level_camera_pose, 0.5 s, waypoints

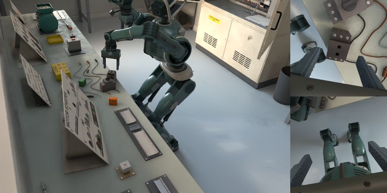R -89 642 1517, 0 100 0, -45 0 90, 110. L -176 824 1406, -2 100 0, -99 -2 15, 71. Base. Camera 929, 3 60 80, 100 -5 0
R478660629500600500455500590110 L456706601498600500401498515071 B500500500

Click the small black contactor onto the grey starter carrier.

L456714601498600500401498515072
